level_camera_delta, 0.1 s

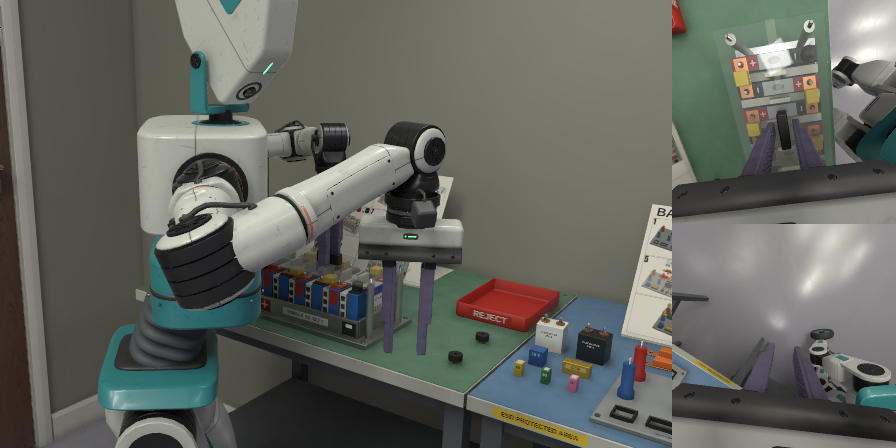R 101 372 862, 0 100 0, -100 0 9, 32. L -3 435 1461, 0 100 0, -58 0 -82, 30. Base. Camera 1399, 1 24 97, 100 -3 0

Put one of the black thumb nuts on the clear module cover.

R500500500500500500500 L500482501500500500500 B500500500
